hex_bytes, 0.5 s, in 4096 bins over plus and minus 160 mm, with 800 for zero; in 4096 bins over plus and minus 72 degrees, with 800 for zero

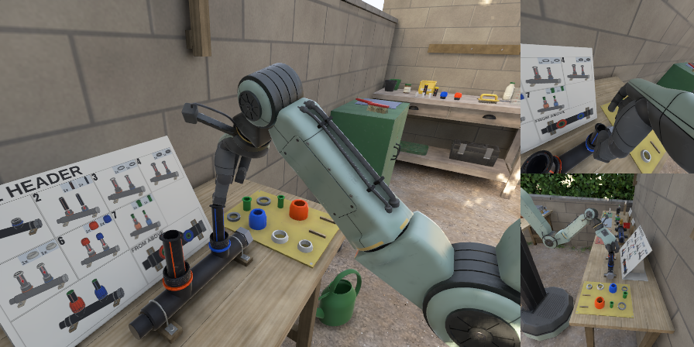R -82 274 484, -29 96 -3, -8 0 100, 32, tips 21 22 132, 20 93 138, 7 52 89, -13 49 80. Base. Camera 475, 1 43 90, 100 -2 0

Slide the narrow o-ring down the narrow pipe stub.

80182584D7F981A7FDE138028847F780F76B7E5800800800800800800800800800
